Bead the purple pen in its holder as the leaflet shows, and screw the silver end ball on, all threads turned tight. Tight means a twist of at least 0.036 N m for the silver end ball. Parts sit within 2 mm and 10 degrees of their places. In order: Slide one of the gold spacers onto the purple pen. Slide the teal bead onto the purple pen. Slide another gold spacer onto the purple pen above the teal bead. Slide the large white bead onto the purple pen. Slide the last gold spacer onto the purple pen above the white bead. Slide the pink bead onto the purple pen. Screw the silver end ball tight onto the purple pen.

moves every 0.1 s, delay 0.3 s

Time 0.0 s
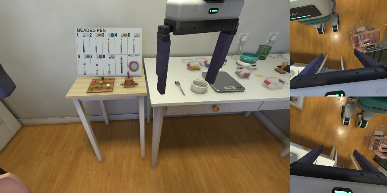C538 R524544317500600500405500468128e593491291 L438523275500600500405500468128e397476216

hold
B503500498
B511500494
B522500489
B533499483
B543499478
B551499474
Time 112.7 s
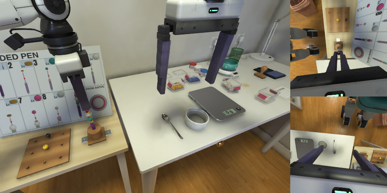C538 R524544317500600500405500468128e593491291 L451569325500600500461500592012e408509264

L500500500500552500500
L500500500500552500500e499505501
L500500500500552500500
L500500500500552500500e499503500
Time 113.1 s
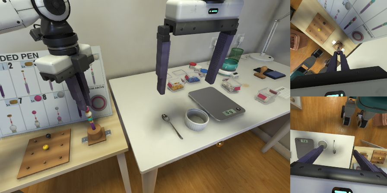C538 R524545317500600500405500468128e593491291 L451569325500600500540500592012e407512265

L500500500500552500500
L500500500500552500500
L500500500500552500500e500503501
L500500500500540500500
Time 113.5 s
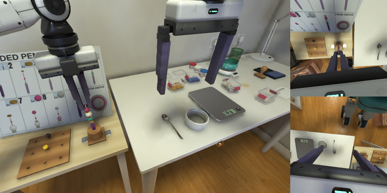C538 R524545317500600500405500468128e593491291 L451569325500600500594500535012e407514266

L500500500500519500500
hold
hold
L500500500500500500510
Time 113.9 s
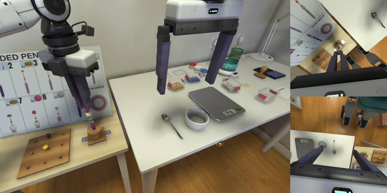C538 R524545317500600500405500468128e593491291 L451569325500600500596500471012e407516266

L500500500500500500509
hold
hold
L500500500500496500500
L500500500500477500500
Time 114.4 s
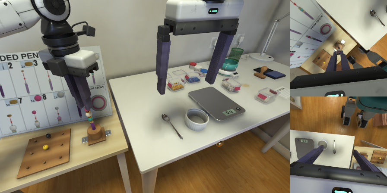C538 R524545317500600500405500468128e593491291 L451569325500600500595500469022e407516266

L500500500500458500500
L500500500500450500500e500494498
L500500500500448500500
L499500500500448500500
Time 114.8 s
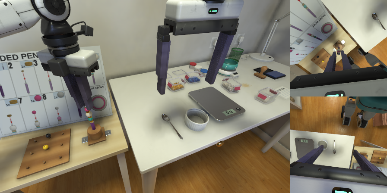C538 R524545317500600500405500468128e593491291 L451569325500600500599500484021e407516266

L499500500500448500500e500494498
L500500500500448500500
L500499500500448500500e501493498
L500500500500448500500
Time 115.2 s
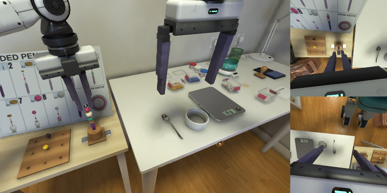C538 R524545317500600500405500468128e593491291 L451569325500600500581500559021e406515266

L500500500500448500500
L500500499500448500500e502493498
L500500500500448500500
L500500500500448500500e503491498
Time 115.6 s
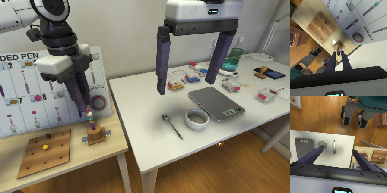C538 R524545317500600500405500468128e593491291 L451569325500600500513500599021e407512265

L500500500499448500500
L501500500500448500500
L500500500500448500500e502493497
L500500500500448499500
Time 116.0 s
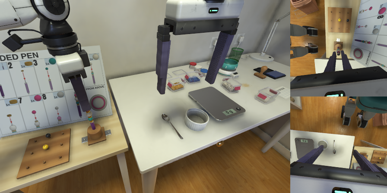C538 R524544317500600500405500468128e593491291 L451569325500600500446500584021e407508264

L500500500500448500500e503492497
L500500500500448500500
L500499500500448500500e503491497
L500500500500448500500
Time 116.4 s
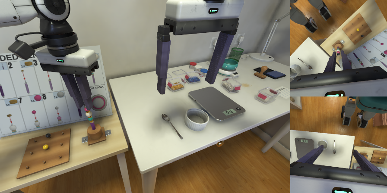C538 R524544317500600500405500468128e593491291 L451569325500600500400500509021e408505263

L500500500500448500500e504491497
L500500500500448500500
L500500500500448499500e504491496
L500500500500448499500
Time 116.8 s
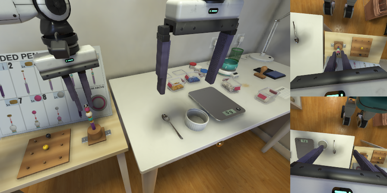C538 R524545317500600500405500468128e593491291 L451569325500600500424500435021e410502262

L500500500500448500500
L500500500500448500500e508489496
L500500500500451500500
L500499500500470500500
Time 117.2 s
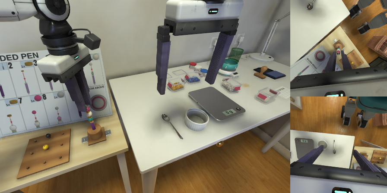C538 R524545317500600500405500468128e593491291 L451569325500600500495500400021e412498260

hold
L500500500500499500500
hold
L500500500500500500495
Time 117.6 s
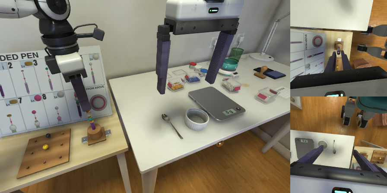C538 R524544317500600500405500468128e593491291 L451569325500600500555500417021e415494259

hold
hold
hold
L500500500500500500495
hold
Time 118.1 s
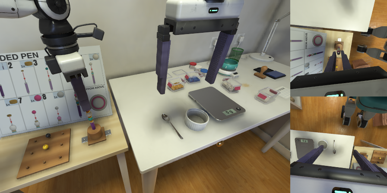C538 R524544317500600500405500468128e593491291 L451569325500600500558500419021e415494259

L500500500500500500496
hold
L500500500500504500500
L500500500500523500500
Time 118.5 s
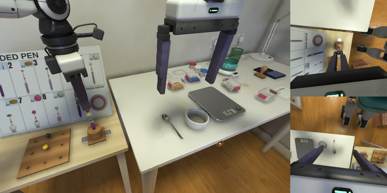C538 R524544317500600500405500468128e593491291 L451569325500600500558500419013e415494259

L500500500500542500500e494506502
L500500500500550500500
L500500500500552500500
L500500500500552500500e495509503
